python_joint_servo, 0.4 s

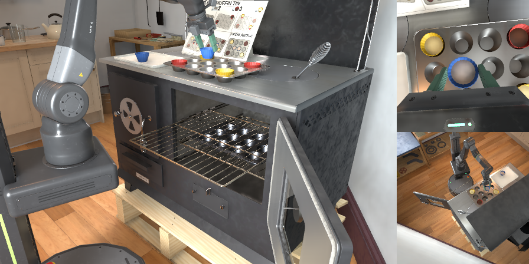R joints -21 30 71 -4 54 9, 659 151 1096, 42 10 -90, 24 -97 0, 66. Torso joints 431. Base. Camera -34 -954 1294, 46 79 -40, 86 -51 0
arm.servo_j([-0.373, 0.519, 1.236, -0.069, 0.944, 0.155])
arm.gripper.move(0.066)
torso.move(0.431)
base.move(0.000, 0.000, 0.000)

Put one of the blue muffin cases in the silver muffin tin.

arm.servo_j([-0.374, 0.548, 1.300, -0.075, 0.851, 0.165])
arm.gripper.move(0.058)
